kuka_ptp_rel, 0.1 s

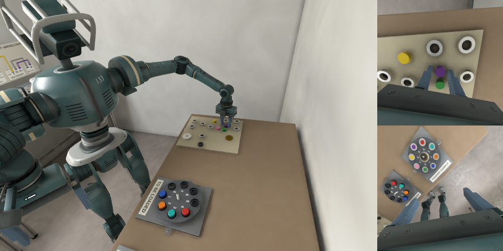R joints 105 52 -89 94 -79 102 -126, 476 -271 1165, 0 0 -100, -18 -98 0, 110. L joints 36 83 -59 78 89 -67 -90, 363 583 888, 0 0 -100, 99 12 0, 37. Torso joints 475. Base. Camera 866 -233 1542, -58 59 -56, 75 66 -9

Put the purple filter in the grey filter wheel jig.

L: GRIP(19.6)
